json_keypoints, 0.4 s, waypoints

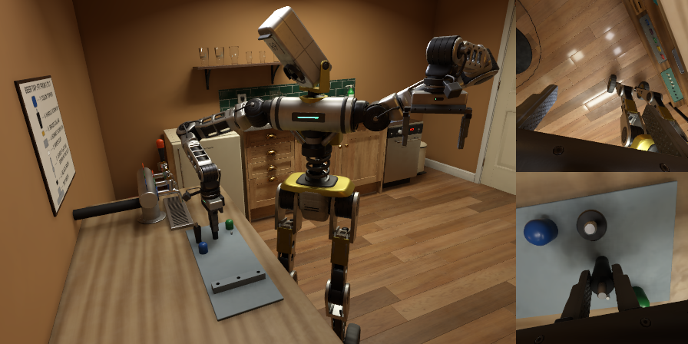R 322 -295 60, 0 0 -100, -64 -77 0, 27. L 331 374 423, 0 0 -100, 0 -100 0, 110. Base. Camera 1198 307 641, -85 -40 -34, -41 91 -5
{"right": {"points": [322.1, -295.0, 180.2, 336.9, -277.3, 60.2, 307.0, -313.0, 60.3]}, "left": {"points": [330.5, 373.7, 543.1, 330.6, 308.6, 423.1, 330.5, 438.6, 423.1]}, "base": [0.0, 0.0, 0.000]}

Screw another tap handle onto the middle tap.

{"right": {"points": [322.0, -295.0, 188.2, 328.3, -287.5, 68.2, 315.5, -302.8, 68.3]}, "left": {"points": [330.8, 373.7, 542.9, 330.8, 308.6, 422.9, 330.7, 438.6, 422.8]}}
